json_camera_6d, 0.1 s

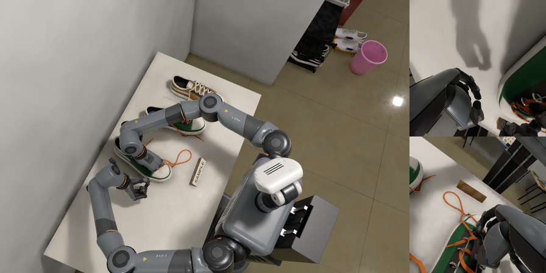R -233 114 1399, -23 25 94, 85 53 6, 0, tips 17 34 107, 25 58 109, 6 44 73, -13 41 63. L -238 210 1361, 81 -7 58, 27 -83 -48, 0, tips 17 -37 107, 25 -54 109, 6 -44 75, -13 -40 67. Base. Camera 1452, 11 -34 -93
{"right": {"position": [-0.233, 0.114, 1.399], "rotation": [0.478, -0.814, 0.330, 0.849, 0.525, 0.065], "gripper": 0.000, "thumb": [0.017, 0.034, 0.107], "index": [0.025, 0.058, 0.109], "middle": [0.006, 0.044, 0.073], "ring": [-0.013, 0.041, 0.063]}, "left": {"position": [-0.238, 0.210, 1.361], "rotation": [-0.515, -0.548, 0.659, 0.267, -0.833, -0.484], "gripper": 0.000, "thumb": [0.017, -0.037, 0.107], "index": [0.025, -0.054, 0.109], "middle": [0.006, -0.044, 0.075], "ring": [-0.013, -0.040, 0.067]}, "base": [0.000, 0.000, 0.000]}

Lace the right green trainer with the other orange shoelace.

{"right": {"position": [-0.233, 0.115, 1.399], "rotation": [0.478, -0.814, 0.330, 0.849, 0.525, 0.065], "gripper": 0.005, "thumb": [0.017, 0.031, 0.108], "index": [0.025, 0.060, 0.109], "middle": [0.006, 0.044, 0.074], "ring": [-0.013, 0.041, 0.067]}, "left": {"position": [-0.238, 0.210, 1.361], "rotation": [-0.515, -0.548, 0.659, 0.267, -0.833, -0.484], "gripper": 0.000, "thumb": [0.017, -0.040, 0.107], "index": [0.025, -0.051, 0.109], "middle": [0.006, -0.044, 0.074], "ring": [-0.013, -0.040, 0.066]}, "base": [0.000, 0.000, 0.000]}
